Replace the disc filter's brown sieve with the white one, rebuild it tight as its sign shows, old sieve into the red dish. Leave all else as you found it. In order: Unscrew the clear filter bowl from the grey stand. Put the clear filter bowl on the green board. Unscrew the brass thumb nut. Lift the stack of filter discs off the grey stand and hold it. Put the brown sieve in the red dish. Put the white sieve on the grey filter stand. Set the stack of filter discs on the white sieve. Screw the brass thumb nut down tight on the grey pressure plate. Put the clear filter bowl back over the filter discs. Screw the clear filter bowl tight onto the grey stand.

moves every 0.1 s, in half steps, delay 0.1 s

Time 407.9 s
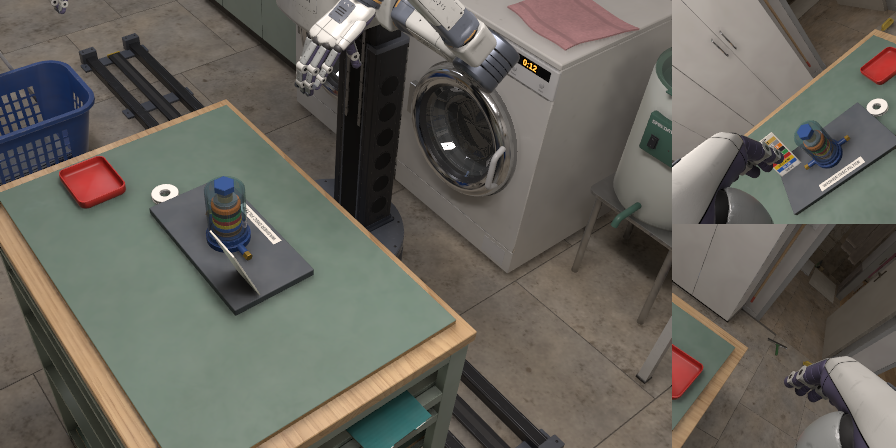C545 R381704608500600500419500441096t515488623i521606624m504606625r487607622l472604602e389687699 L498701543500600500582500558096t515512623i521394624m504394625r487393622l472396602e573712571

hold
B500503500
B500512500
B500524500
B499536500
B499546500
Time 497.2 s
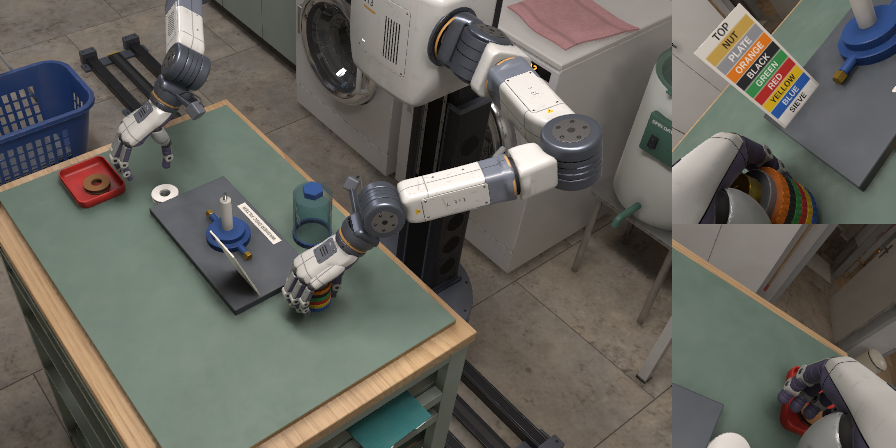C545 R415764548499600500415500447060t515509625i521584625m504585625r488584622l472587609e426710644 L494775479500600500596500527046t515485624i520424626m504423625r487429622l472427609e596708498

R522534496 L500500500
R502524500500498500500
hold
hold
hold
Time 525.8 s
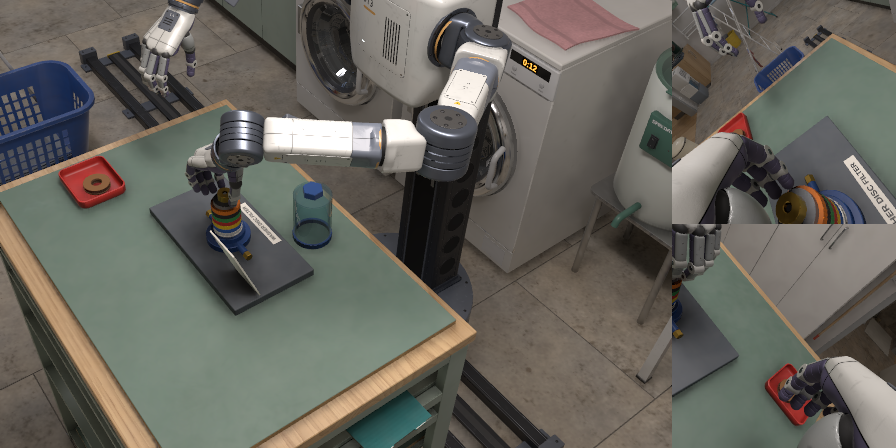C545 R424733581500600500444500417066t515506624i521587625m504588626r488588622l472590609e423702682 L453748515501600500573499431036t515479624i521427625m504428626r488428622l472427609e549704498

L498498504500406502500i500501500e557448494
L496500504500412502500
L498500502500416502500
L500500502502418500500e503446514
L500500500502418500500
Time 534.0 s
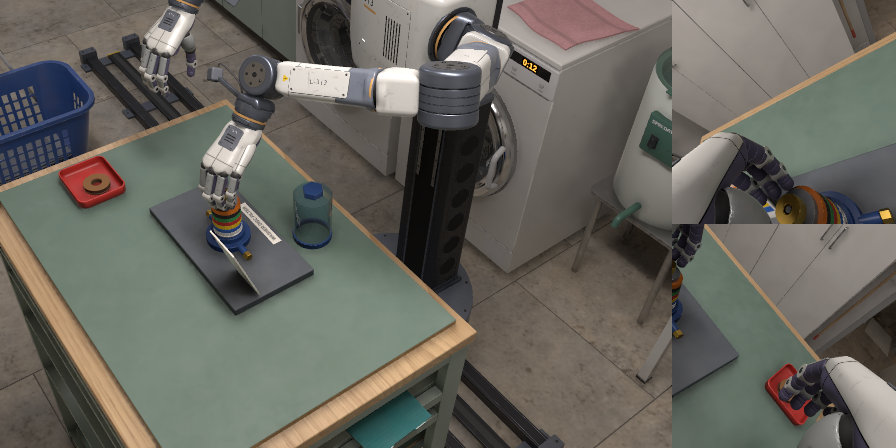C545 R424733581500600500444500417066t515506624i521587625m504588626r488588622l472590609e423702682 L452748516499600500542500591035t515478624i521428625m504428625r488428622l473426609e539685507

L498502500500382498500e403484563
L498500498500380498500
L500502500500380498500e413514560
L502500500502382498500e424520557
L500500500500382500500
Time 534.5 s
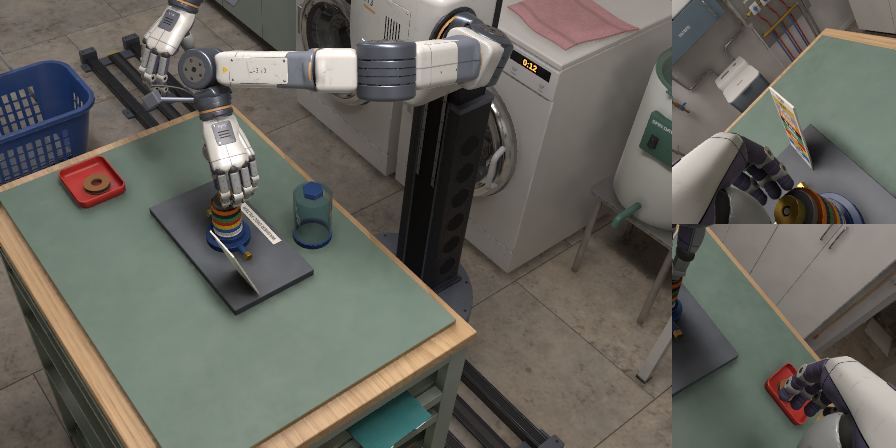C545 R424733581500600500444500417066t515506624i521587625m504588625r488588622l472590609e423702682 L452748515500600500441500581035t515478624i521428625m504428625r488428622l473426609e517685522

L500500500500388500500e442528548
L500502500500428498500
L500498500500470500500e487500517
hold
hold
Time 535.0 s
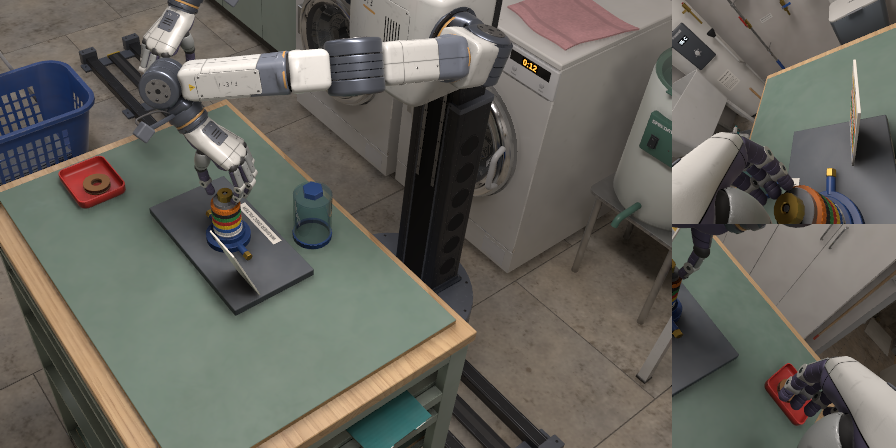C545 R424733581500600500444500417066t515506624i521587625m504588626r488588622l472590609e423702682 L452748515500600500407500538035t515478624i521428625m504428625r488428622l473426609e509689529

L500502500500504500500t500495500i500504500m500504500r500505500l500504500
L500502500502508500500t500487500i500511500m500512500r500513500l500512500
L500500500502514500500i500511500r500513500
L500498500500524500500t500498500i500501500m500501500r500505499l500505500
L500500500500548500500t501494498i500502499
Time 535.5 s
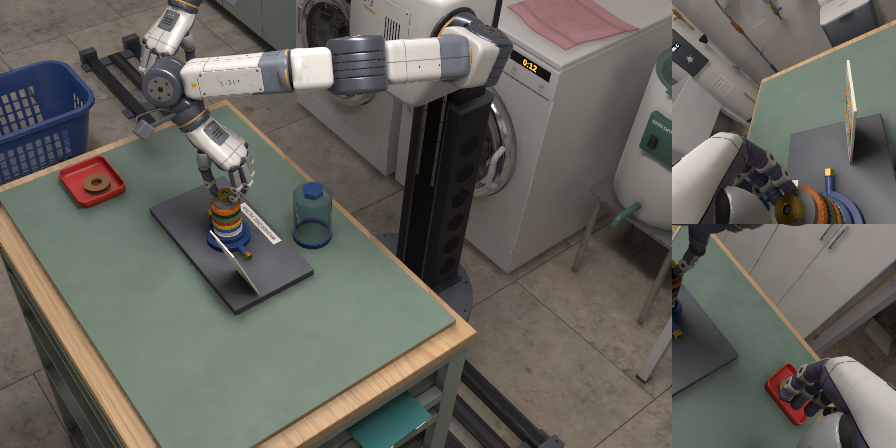C545 R424733581500600500444500417066t515506624i521587625m504588626r488588622l472590609e423702682 L452748515500600500412500547022t515472625i521434626m504435626r487440622l473437609e510687528

L498502502500574500500t501488496i500505498m500500498e534466480
L500500502500598500500t500485495i500507498m500503498
L502500502498614500500t499488496m500504498e567456461
L502498500500620500500t499487496i500509497m501507498r500502500l500502500
L502498500500622500500e588476446
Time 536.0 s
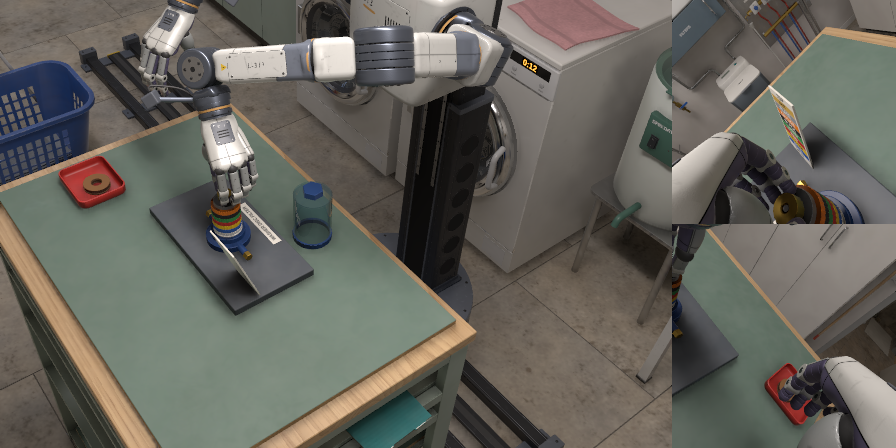C545 R424733581500600500444500417066t515506624i521587625m504588625r488588622l472590609e423702682 L452748516500600500480500598020t516470624i521435625m504434625r487438621l472436609e524678519

L502498500500624500500t499486496m500506499
L502498500500622502500e603506439
L502498500502620502500
L504498498502618500500e594532449
L502498498500606500500
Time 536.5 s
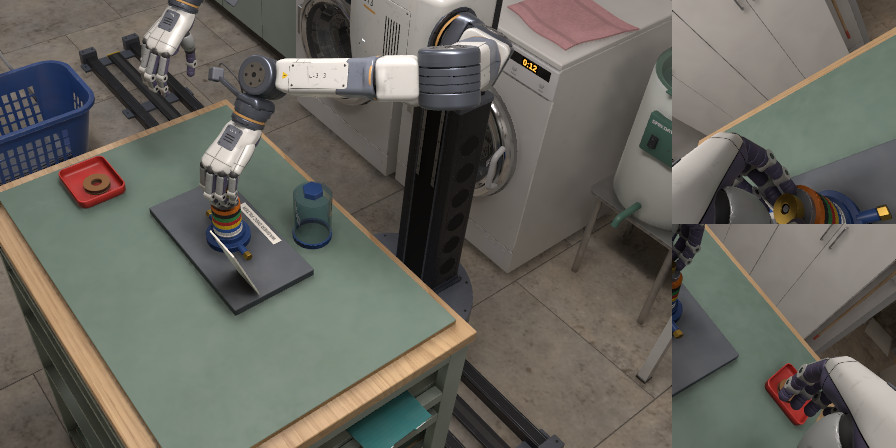C545 R424733581500600500444500417066t515506624i521587625m504588626r488588622l472590609e423702682 L453748516501600500578499563020t516470624i522435625m503435625r487440621l472438609e549681505

L502498498500592502500
L502498498502584502500
L500498496502582502500
L500498498502580500500
L500498498502580500500e493570483
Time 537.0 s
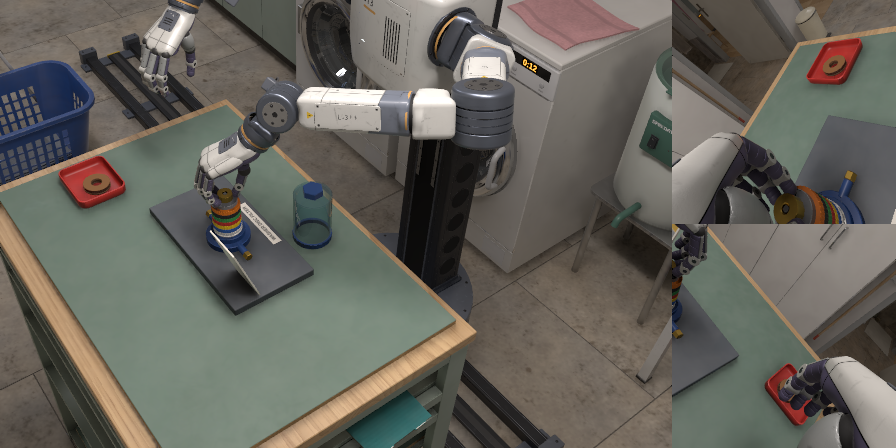C545 R424733581500600500444500417066t515506624i521587625m504588626r488588622l472590609e423702682 L453748516500600499599500490020t516470624i522435625m503435626r487440621l472438609e557693498

L500500496502582500500
L500500496502586500500
L500500498500594500500
L498500498500608500500e416528522
L498500496500618500500
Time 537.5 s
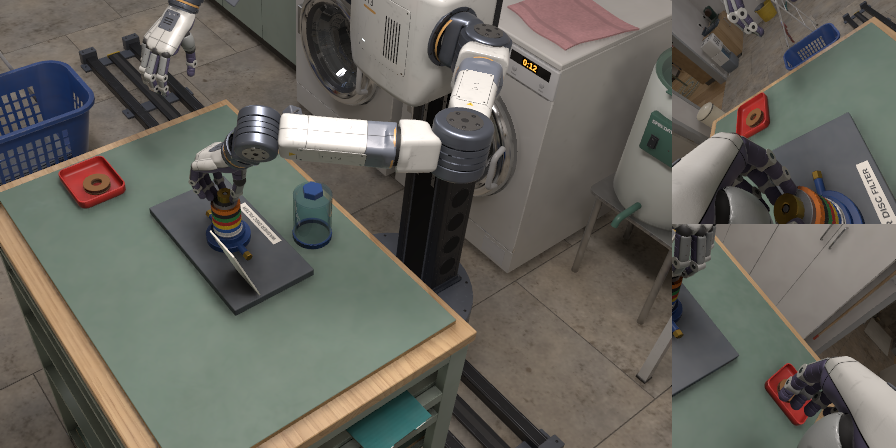C545 R424733581500600500444500417066t515506624i521587625m504588626r488588622l472590609e423702682 L453748516500600500560500420020t516470624i522435625m503435625r487440621l472438609e546706499

L498500498500622498500t498486496m501506498
L498500500500608498500
L498498500500566498500e429492545
L500498500500524498500
hold
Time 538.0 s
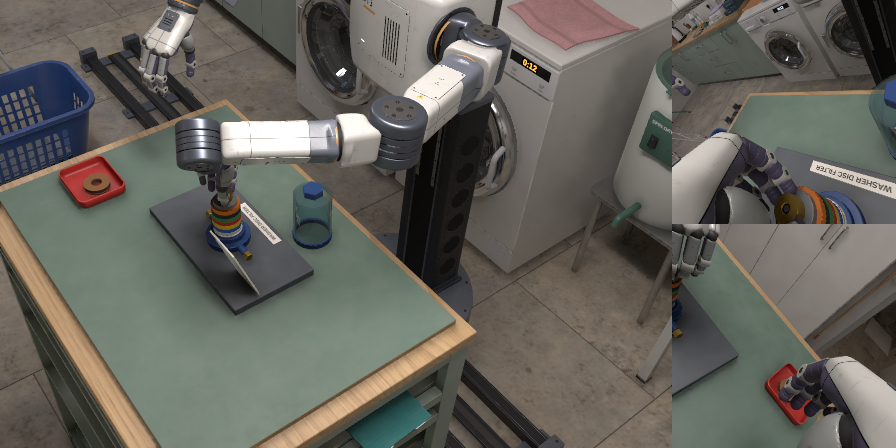C545 R424733581500600500444500417066t515506624i521587625m504588626r488588622l472590609e423703682 L453748515499600501492501400020t516470624i522435625m504435626r487440621l472438609e525707509

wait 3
L500498502
L500496502
hold
Li499507498m501506497
hold
Lt499487496
L500498502500496500500t499494498i500503499m500503499
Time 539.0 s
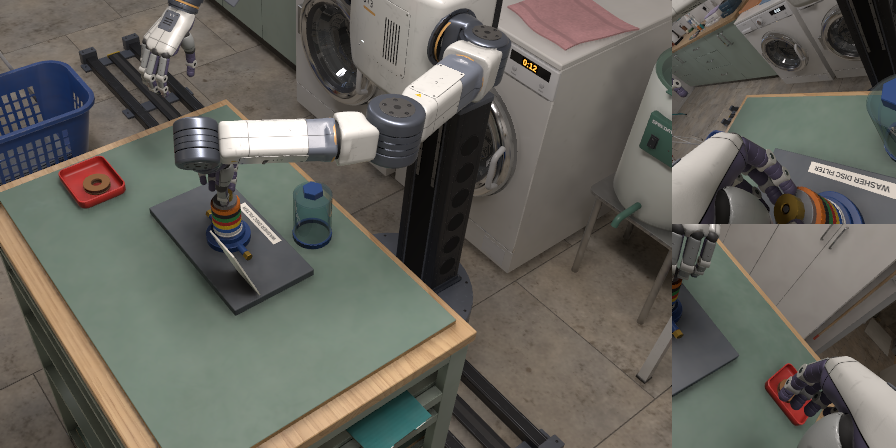C545 R424733581500600500444500417066t515506624i521587625m504588626r488588622l472590609e423702682 L453748515500600500492500400020t515470624i522435625m504434625r487440621l472438609e525707509

L500496502500490500500t500501500i500499500m499500500
L500496502500482500500t500502500i500497500m500497500r500497500l500497500
L500498500500472500500t500504500i500495500m500495500r500495500l500495500
L500500500498444500500t500506500i500493500m500494500r500489500l500490500
L500502500498410500500t500506500i500497500m500496500l500491500e594496453
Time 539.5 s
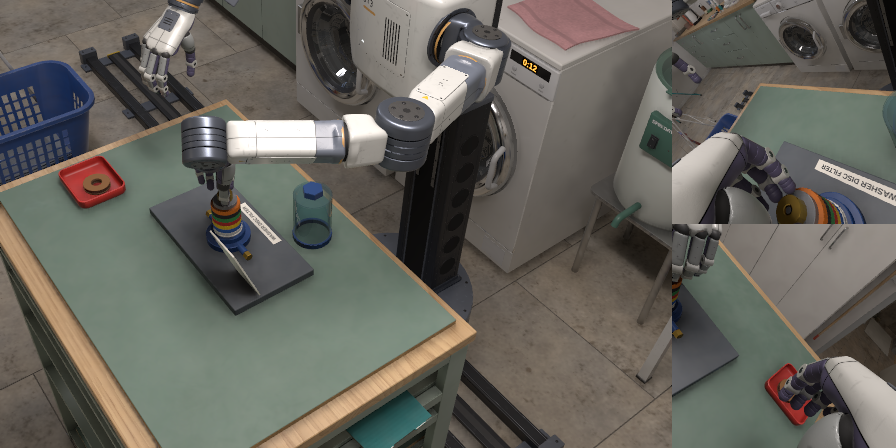C545 R424733581500600500444500417066t515506624i521587625m504588626r488588622l472590609e423702682 L453748516501600500516500401030t515475624i522430625m504430625r487434621l472432609e532707505

L502500500500390502500t500503500
L504500500502384502500i499500501e607480462
L502500502502394502500
L498500504500402502500e563456491
L498500504500412502500e544444501
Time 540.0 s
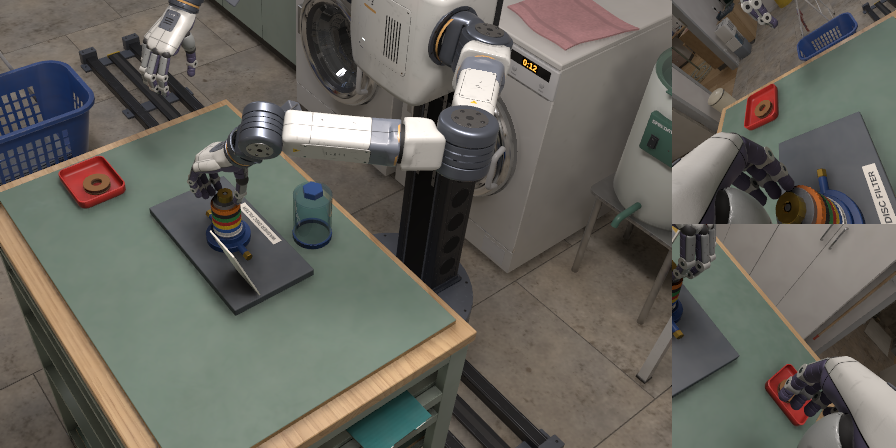C545 R424733581500600500444500417066t515506624i521587625m504588625r488588622l472590609e423702682 L453748516501600500590499456035t515478624i521428626m504428625r487428621l472426609e554701497

L498498502500414500500
L500500502502418500500
L500500502502418500500e495448516
L498500500500416500500e479472513
L496500500500412500500e463492511
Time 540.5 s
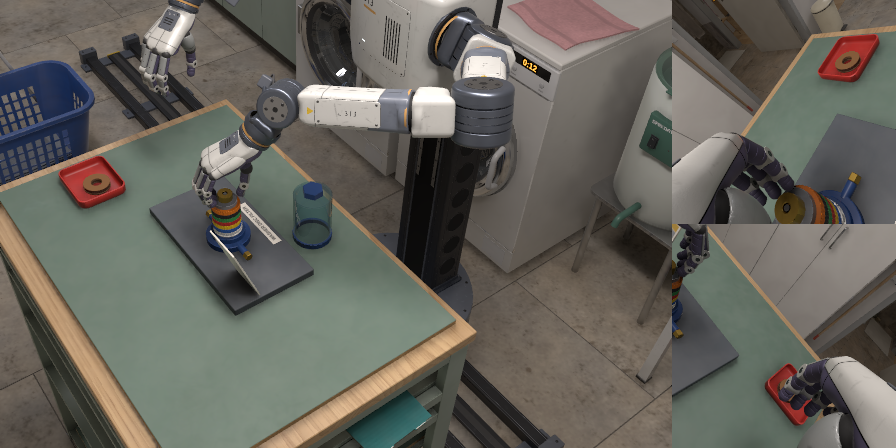C545 R424733581500600500444500417066t515506624i521587625m504588626r488588622l472590609e423702682 L453748516500600500596500529035t515478624i521428626m504428625r487428621l472426609e556688500

L496502500500404500500
L496500500500394500500
L496498500500386500500e409472543
L498500500500382498500
L498500500500380498500e399480561
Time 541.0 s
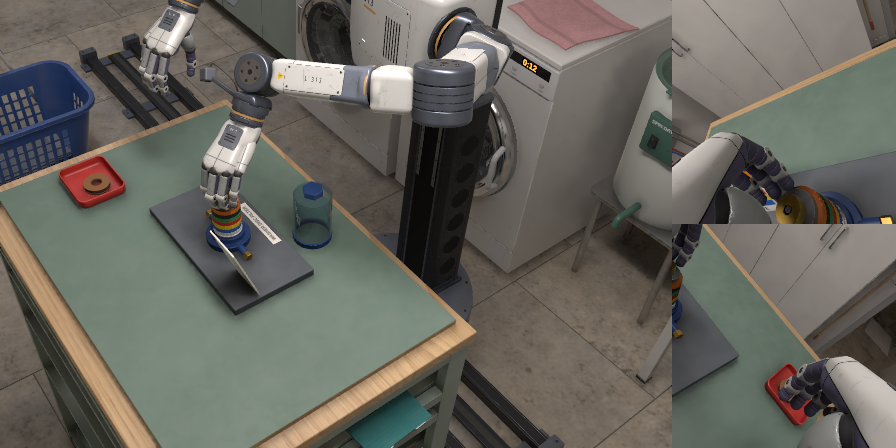C545 R424733581500600500444500417066t515506624i521587625m504588625r488588622l472590609e423702682 L452748516499600501542500591035t515478624i521428626m504428625r487428621l472426609e542685505

L498502500500380498500
L498500498500382498500e411508560
L502502500500380498500e417516560
L502502500500380498500
L502500500502384498500e436530550
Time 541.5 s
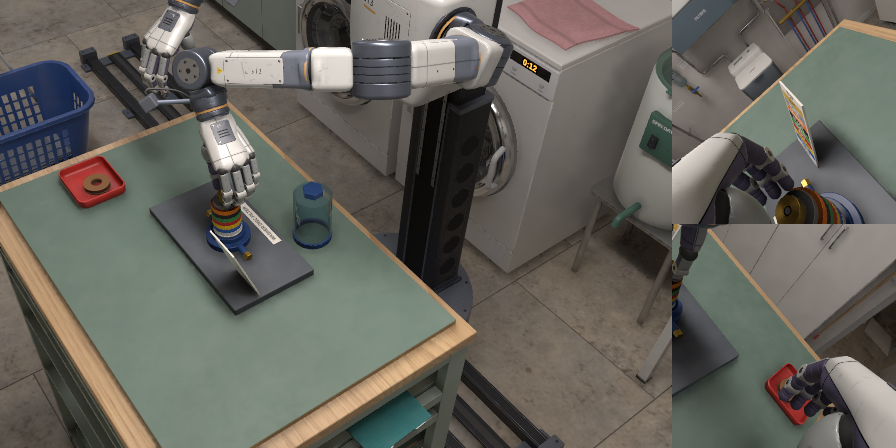C545 R424733581500600500444500417066t515506624i521587625m504588625r488588622l472590609e423702682 L452748515499600499433500574035t515478624i521428626m504428625r487428621l472426609e516686523

L500502500502404498500e452518547
L500498500500448500500
hold
hold
hold
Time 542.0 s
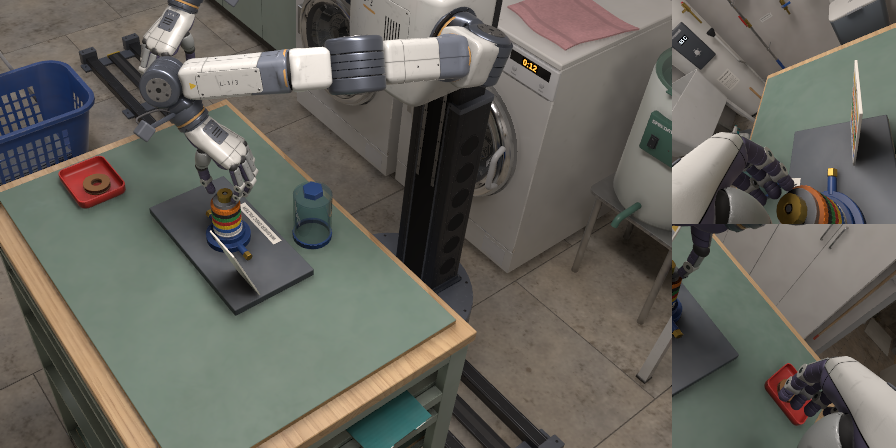C545 R424733581500600500444500417066t515506624i521587625m504588626r488588622l472590609e423702682 L452747515500600500408500538035t515478624i521428626m504428625r487428621l472426609e509688528

hold
L498502498
L500504498
hold
hold
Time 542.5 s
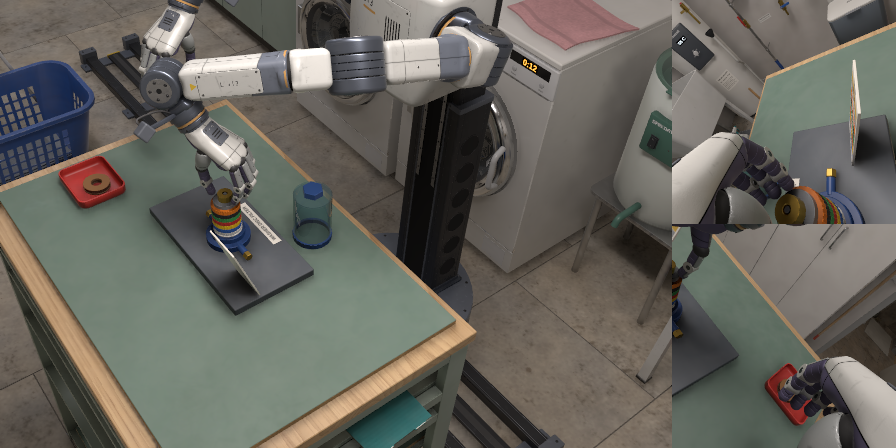C545 R424733581500600500444500417066t515506624i521587625m504588626r488588622l472590609e423702682 L452748515500600500408500539035t515478624i521428626m504428625r487428621l472426609e509689528

hold
L498500500500502500500t500495500i500507500m500505500r500504500l500505500
L498500502500504500500t500488500i500513500m500512500r500511500l500512500
L500500502500512500500t500488500i500510500m500512500r500511500l500512500
L500500500500524500500t500495500i500503499m500501500l500507500
L500502502500548500500t501492497i500507497m500499498
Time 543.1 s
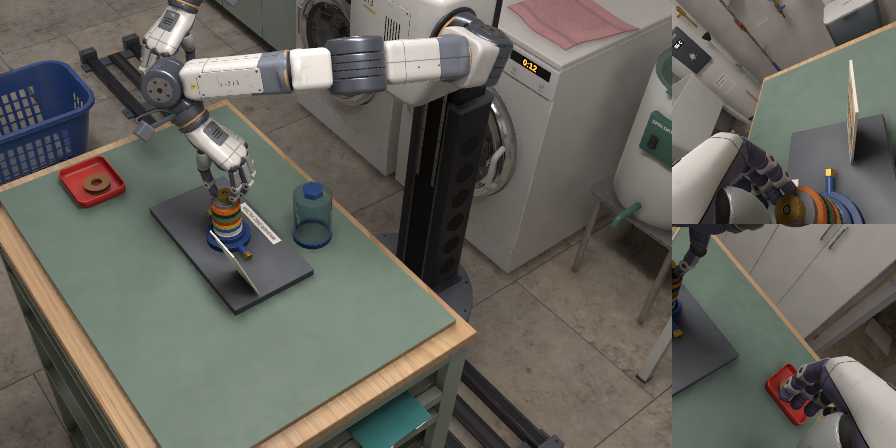C545 R424733581500600500444500417066t515506624i521587625m504588626r488588622l472590609e423702682 L452748515500600500410500544022t515472625i521435627m504436626r487438621l472438609e510687527

L498502502500574500500t501484494i500511496m500501498e533464482
L500500502500590500500t500484494m500503498
L500500502500598500500t500484494i499512496m501504498
L500500500500600500500t500483494i499514496m501506498r500502500l500502500e563468460
L502500500500602500500t500481494i499515496
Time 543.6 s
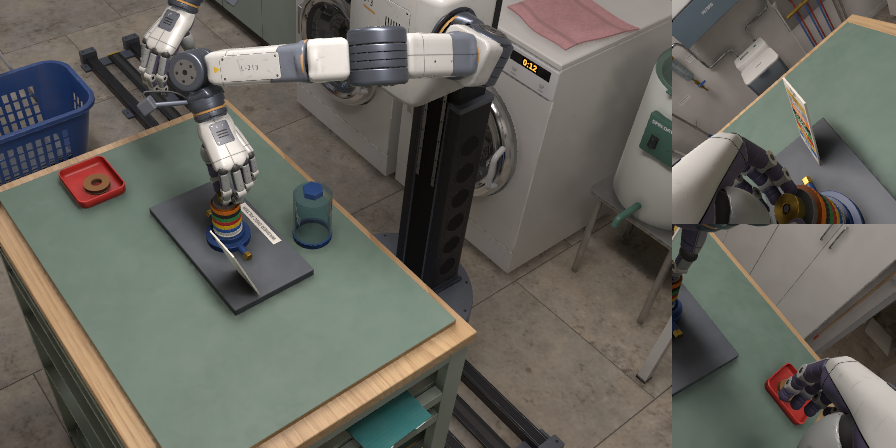C545 R424733581500600500444500417066t515506624i521587625m504588626r488588622l472590609e423702682 L452748516500600500462500592020t516470624i521435626m504435625r487440621l472438609e522679520

L502498500500602500500t500484496i499512497m500505499
L500500502502598500500t500481494i499513496e578496454
L502500500502582500500t500479493i499515495m500505498
L502500500500560500500t500480493i500514495
L500500500500550500500t499482494i499513496
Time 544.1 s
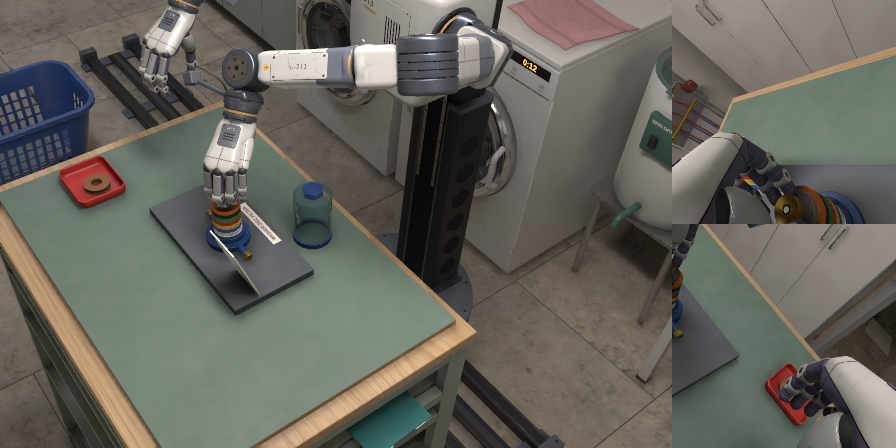C545 R424733581500600500444500417066t515506624i521587625m504588626r488588622l472590609e423702682 L452748516500600500542500591019t516470624i521436626m504435625r487442621l472440609e539678510

L502500500500550500500t499480493i499514495e540510477
L502500500502550500500t500479492
L502500498502550500500t500481494i499513496
L502498498500548500500t500479493i499515495m501506498
L500498498500550500500t500477492i499516495
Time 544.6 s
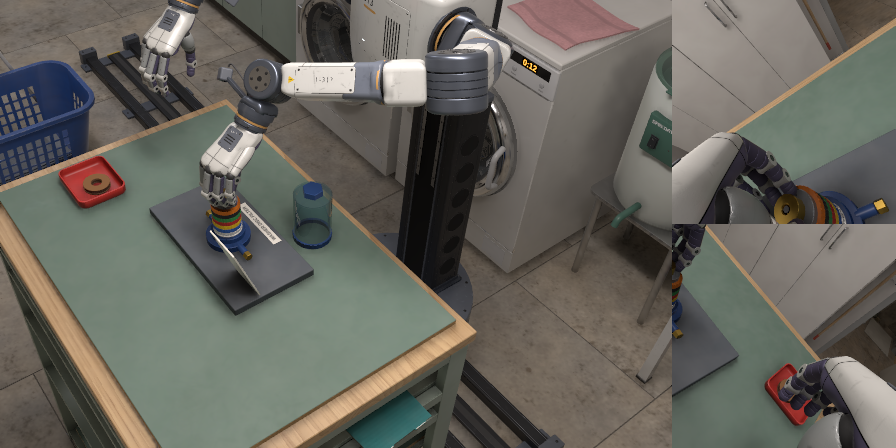C545 R424733581500600500444500417066t515506624i521587625m504588625r488588622l472590609e423702682 L453748516500600500578500563019t516470624i521436626m504435625r487442621l472440609e550682504

L500500498500550500500e529514486
L502498498500546500500t499480493i500514495m500505498
L500498498500536500500t499478492i500515495m500506498
L500500498502524500500t499477492i499517495
L500498498502518500500i499516495
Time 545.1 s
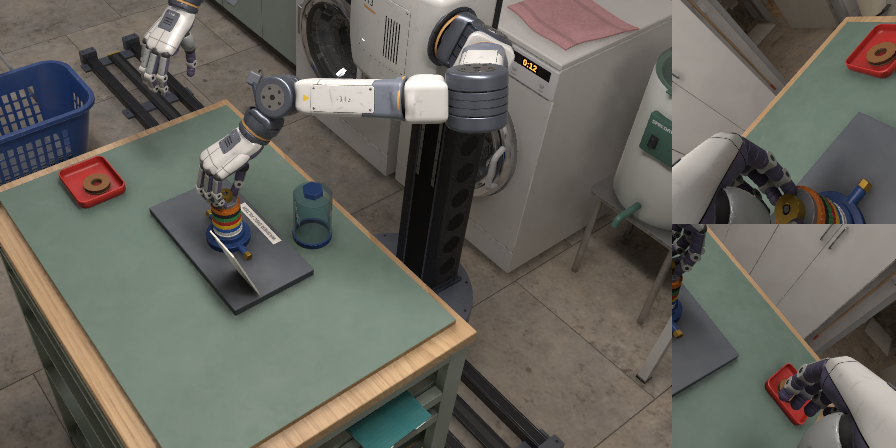C545 R424733581500600500444500417066t515506624i521587625m504588626r488588622l472590609e423702682 L453748516500600500596500529019t516470624i522436626m504436625r487442621l472440609e556686501

L500498498500516500500
L500500498500516500500
L500500498500518500500
L500500498500530498500
L500500498500542498500
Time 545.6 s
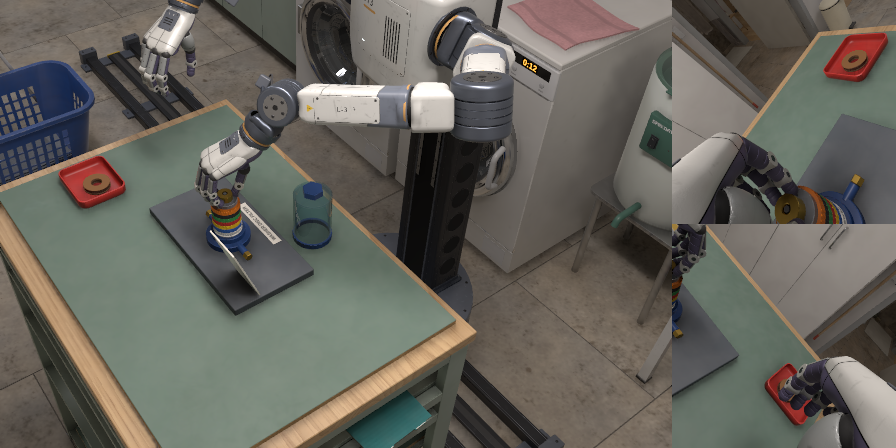C545 R424733581500600500444500417066t515506624i521587625m504588626r488588622l472590609e423702682 L453748516500600500599500514019t516470624i522436626m504436625r487442621l472440609e557689500

L500500498500550500500
L500500498500548500500e498524494
L500500500500536500500
L500500500500524500500
L500500500500518500500
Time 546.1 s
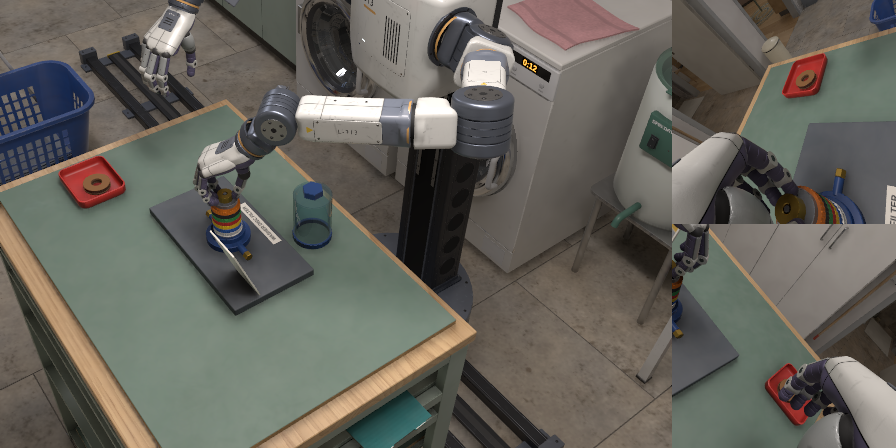C545 R424733581500600500444500417066t515506624i521587625m504588626r488588622l472590609e423702682 L453748516499600500597500477019t516470624i522436626m504436625r487442621l472440609e557695498

L500500500500518498500
L500498500500518498500
L500500500500518500500
L500500500500516500500
L500500500500516500500
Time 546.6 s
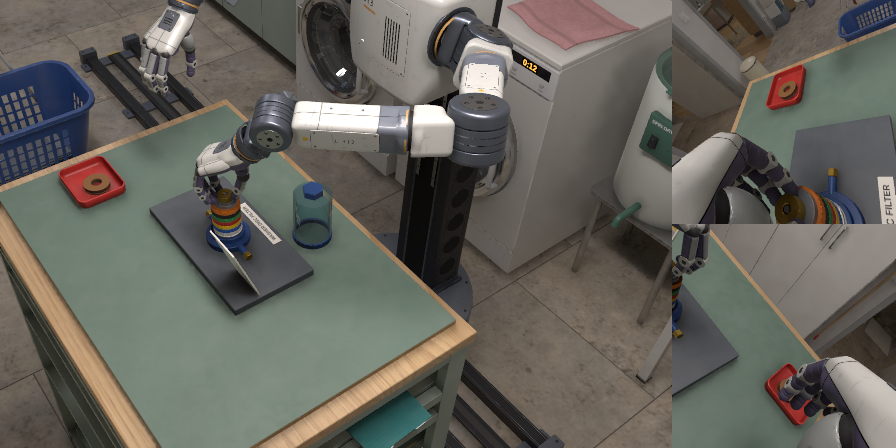C545 R424733581500600500444500417066t515506624i521587625m504588625r488588622l472590609e423702682 L453748516499600500592501462019t516470624i522436626m504436625r487442621l472440609e556698497

L498500500500516498500
L500498500500518498500
L500500500500518500500
L500500500500520500500
L500500500500530500500
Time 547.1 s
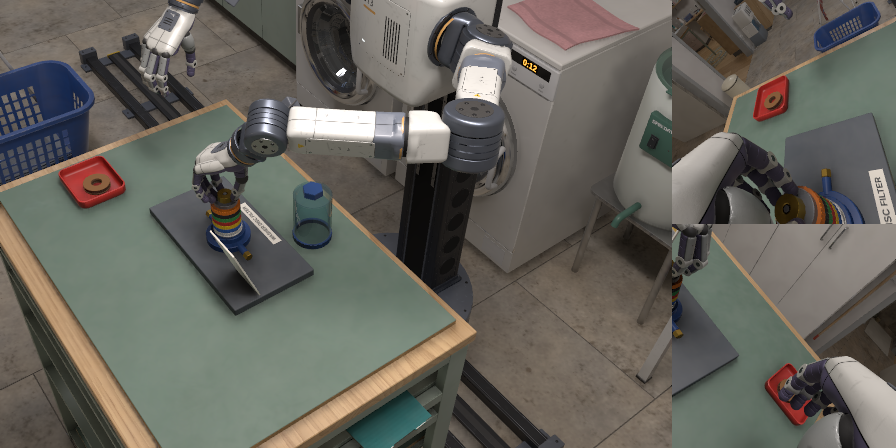C545 R424733581500600500444500417066t515506624i521587625m504588626r488588622l472590609e423702682 L453748516500600500586500448019t516470624i522436626m504436625r487442621l472440609e554700497

L500500500500542500500e469508506
L500500498500548500500t498477492i498517494
L500500498498550500500
L498500500500552500500
L498500498500550498500
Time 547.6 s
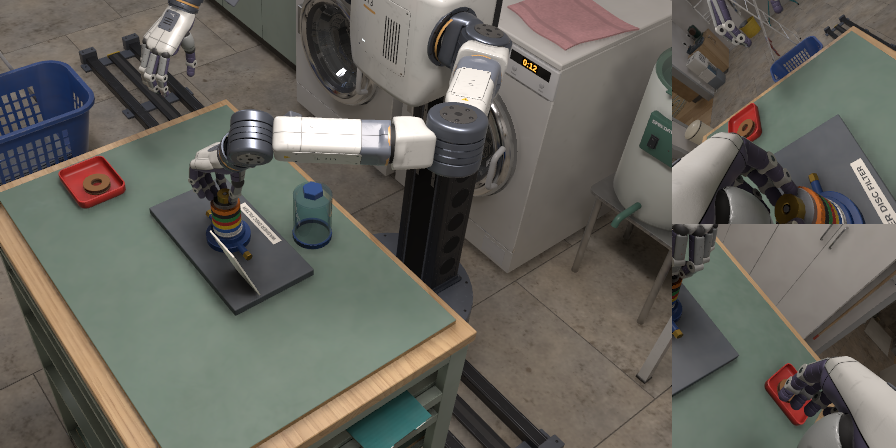C545 R424733581500600500444500417066t515506624i521587625m504588626r488588622l472590609e423702682 L453748516499600500560500420019t516470624i521436626m503436625r487442621l472440609e545704499

L498500498500538498500
L500500500500500500500
Lt496477491m501506497
L500500500
hold
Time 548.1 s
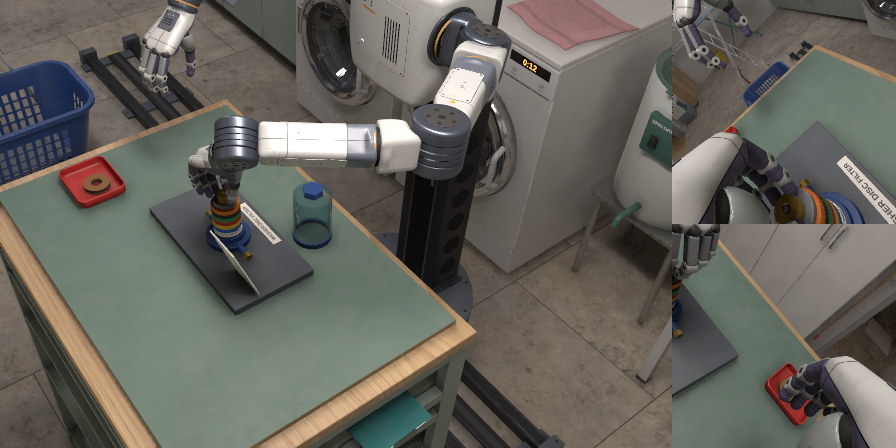C545 R424733581500600500444500417066t515506624i521587625m504588626r488588622l472590609e423702682 L453748516500600501548501413019t515470624i521436626m503435625r487442621l472440609e542705500

hold
L498500500500502500500
L498500500500514500500
L498500500500526500500
L498500500500534500500
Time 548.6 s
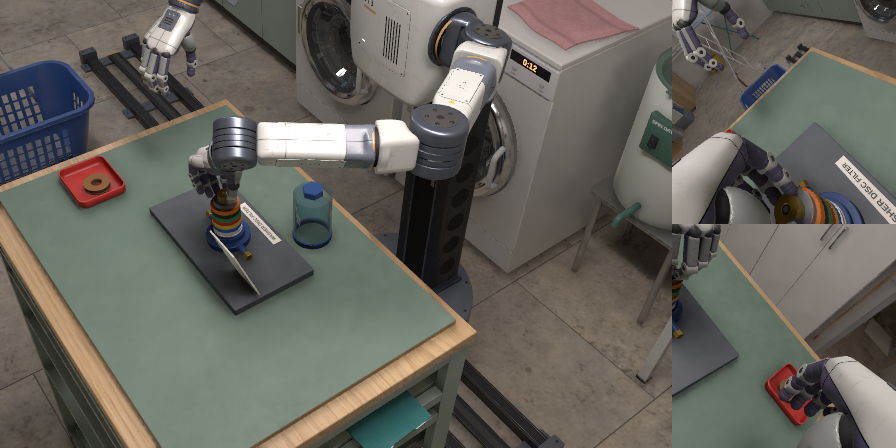C545 R424733581500600500444500417066t515506624i521587625m504588626r488588622l472590609e423702682 L453748516500600501541501409019t515470624i521436626m504435625r487442621l472440609e539706501

L498500500500536500500
L498500502498534500500e465498517
L498500502498532500500
L500500502500526500500
L500500502500520500500
